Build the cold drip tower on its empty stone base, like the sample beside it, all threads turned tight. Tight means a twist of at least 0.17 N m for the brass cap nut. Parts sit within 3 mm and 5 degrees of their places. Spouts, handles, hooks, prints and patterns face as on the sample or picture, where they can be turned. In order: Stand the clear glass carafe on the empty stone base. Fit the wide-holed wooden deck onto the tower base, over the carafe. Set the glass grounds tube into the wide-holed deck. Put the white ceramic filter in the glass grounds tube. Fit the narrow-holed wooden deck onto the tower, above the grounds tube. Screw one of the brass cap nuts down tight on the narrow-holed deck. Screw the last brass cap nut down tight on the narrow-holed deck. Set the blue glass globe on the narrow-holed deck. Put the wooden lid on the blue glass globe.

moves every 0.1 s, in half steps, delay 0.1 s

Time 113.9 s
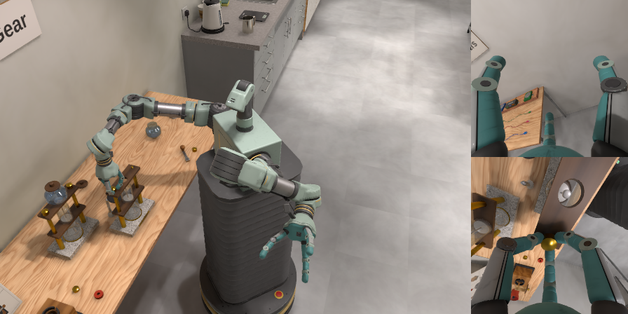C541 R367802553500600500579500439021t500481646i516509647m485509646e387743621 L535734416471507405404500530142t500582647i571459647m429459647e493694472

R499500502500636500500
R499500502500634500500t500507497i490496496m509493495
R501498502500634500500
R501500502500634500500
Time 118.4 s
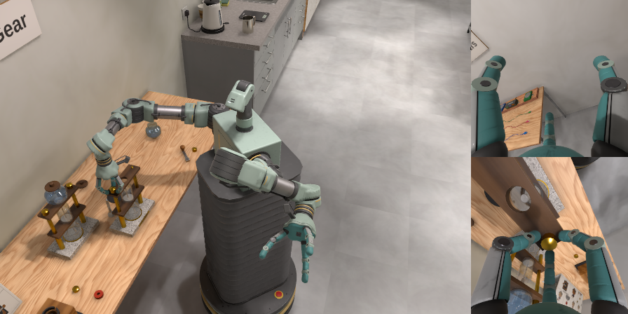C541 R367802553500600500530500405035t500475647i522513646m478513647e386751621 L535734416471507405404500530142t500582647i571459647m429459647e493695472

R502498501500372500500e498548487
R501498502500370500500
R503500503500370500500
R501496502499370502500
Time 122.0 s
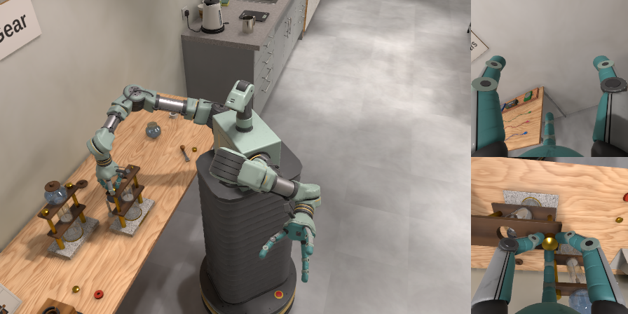C541 R366802554500600500417500444021t500482646i517510646m484509646e391731619 L535734417471507405404500530142t500582647i571459647m429459647e493695472

R502496499500632500500e508480488
R502496499500630500500e503494490
R502496499498630499500e499502496
R502496501500632500500e501500496
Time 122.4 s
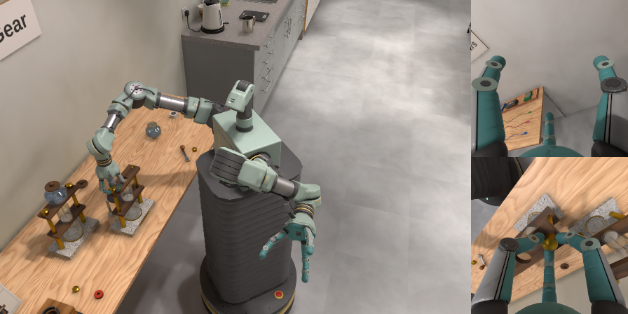C541 R367802554500600500402500521021t500482646i516510646m483509646e392728618 L535734417471507405404500530142t500582647i571459647m429459647e493695472

R502496501500632500500
R500496500500628500500
R500496500499608502500
R500496500499584502500
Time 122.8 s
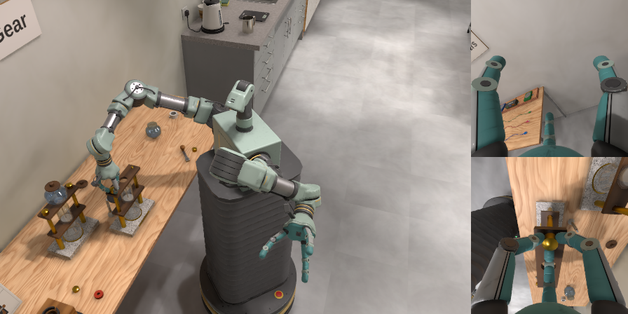C541 R367802553500600500445500584021t500483646i516510646m483509646e394724616 L535734416471507405404500530142t500582647i571459647m429459647e493695472

R502496501499550502500i493494496m510496496
hold
hold
R499496502500500500500
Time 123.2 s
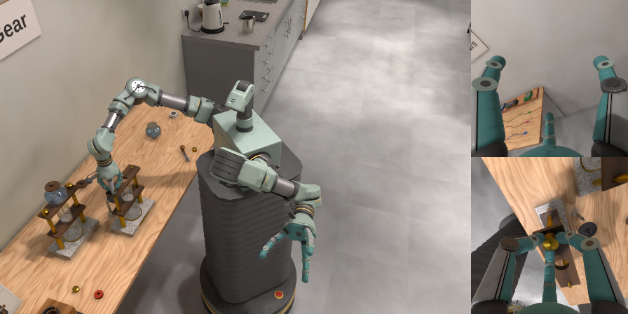C541 R367802553500600500465500594021t500483646i517510646m484510646e395722615 L535734416471507405404500530142t500582647i571459647m429459647e493695472

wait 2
R499496502500496500500t500505498i493496497m507496497
R499494502500494500500t500502499i498498499m502498499
R499494502500488500500t500499500i501500500m499500500
R499494504500478500500t500498500i502501500m498501500
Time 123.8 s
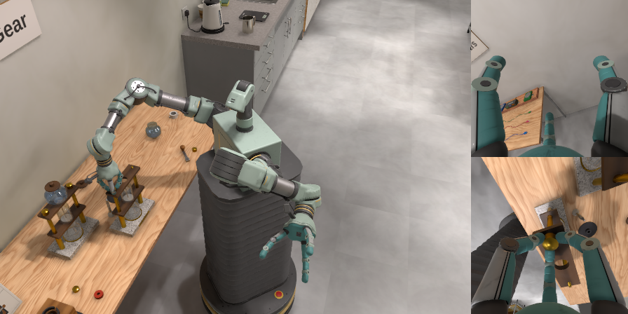C541 R367802553500600500464500593023t500482647i518510646m483510646e395722615 L535734416471507405404500530142t500582647i571459647m429459647e493695472

R499494504500462500500t500497500i503501500m498502500
R501496504500444500500t500496500i504502500m498502500
R501498502498416499500t500494500i503501500m497502500
R501500502500392500500t500496500
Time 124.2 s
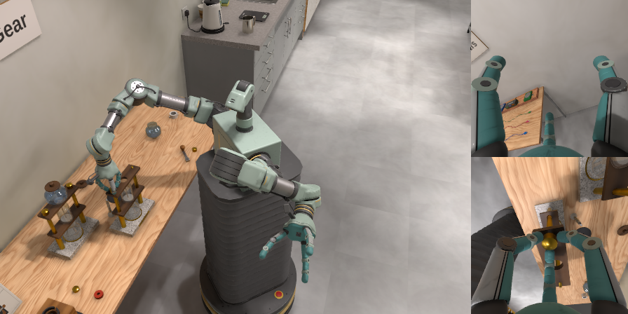C541 R366801553500600500442500581030t500478647i521512646m480512647e393725617 L535734416471507405404500530142t500582647i571459647m429459647e493695472

R501498502500376500500
R501498502500372500500m499500500
R501498502500372500500
R501498502500372500500i500501500
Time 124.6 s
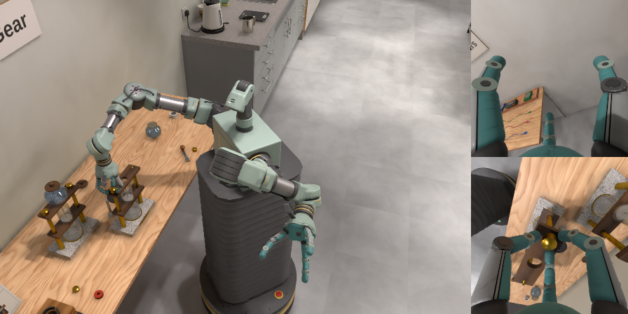C541 R366802553500600500402500521034t500475647i522512646m478513647e390732619 L535734416471507405404500530142t500582647i571459647m429459647e493695472

R503498503500372500500
R503498503498370499500
R501498502498370499500
R501498502500370500500
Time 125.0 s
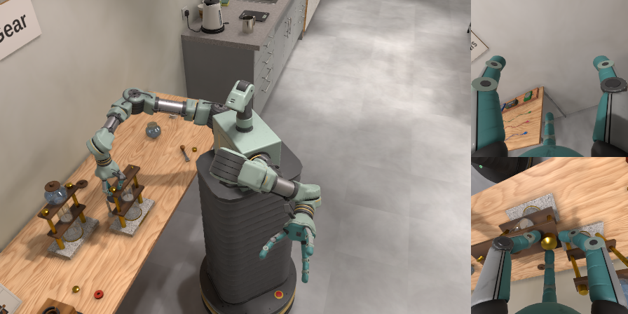C541 R367802553500600500417500445035t500475647i522513646m478513647e388740621 L535734416471507405404500530142t500582647i571459647m429459647e493695472

R501498502500372500500
R501498502500372500500
R501498502500372500500
R501498502499370502500
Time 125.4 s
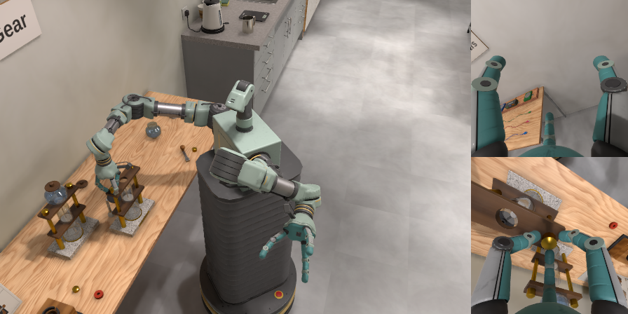C541 R366802553500600500481500402035t500475647i522513646m478513647e387747621 L535734416471507405404500530142t500582647i571459647m429459647e493695472

R501498502499370502500
R501498502500370500500
R503498503500372500500
R504498501500372500500
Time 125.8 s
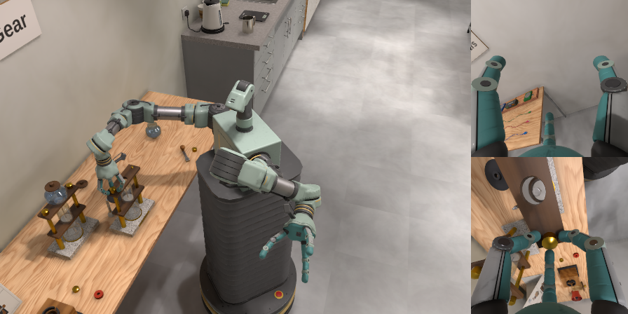C541 R366802553500600500557500418035t500475647i522513646m478513647e386754621 L535734416471507405404500530142t500582647i571459647m429459647e493695472

R504498501500370500500e499546489
R501498502500370500500
R501498502500370500500
R501496502500372500500
